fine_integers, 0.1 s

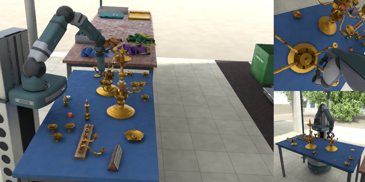R 194 538 150, -30 50 -81, 38 -72 -58, 8, tips 17 30 106, 18 64 108, 7 43 74. Base. Camera 1007 -1254 931, -26 87 -42, 95 31 4
19425,53820,14974,-24560,-6260,2320,838,1715,3042,10633,1793,6416,10769,655,4344,7356,0,0,0

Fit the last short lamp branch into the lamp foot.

19426,53833,15216,-24559,-6258,2322,870,1718,3061,10627,1721,6378,10791,655,4377,7419,4,1,-3
